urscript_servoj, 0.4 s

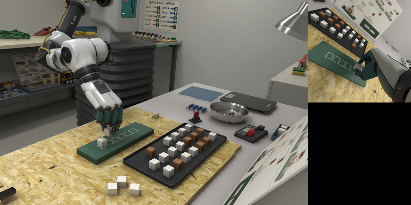R joints 19 38 95 42 -71 -5, 526 -425 74, 0 0 -100, 99 14 0, 7, tips 15 32 124, 16 62 125, 6 45 63, -10 43 56, -22 42 51. Torso joints 297. Base. Camera 1059 -803 399, -65 67 -35, 70 71 6
servoj([0.3272, 0.6682, 1.6522, 0.7376, -1.2428, -0.0884])
rq_move(237)
set_thumb([0.015, 0.032, 0.124])
set_index([0.016, 0.062, 0.125])
set_middle([0.006, 0.045, 0.063])
set_ring([-0.010, 0.043, 0.056])
set_little([-0.022, 0.042, 0.051])
set_torso([0.297])
set_base([0.000, 0.000, 0.0000])

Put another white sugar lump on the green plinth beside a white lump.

servoj([0.3112, 0.6408, 1.6116, 0.7205, -1.1983, -0.1198])
rq_move(255)
set_thumb([0.016, 0.041, 0.121])
set_index([0.017, 0.051, 0.122])
set_little([-0.021, 0.042, 0.051])
set_base([0.000, 0.000, -0.0002])
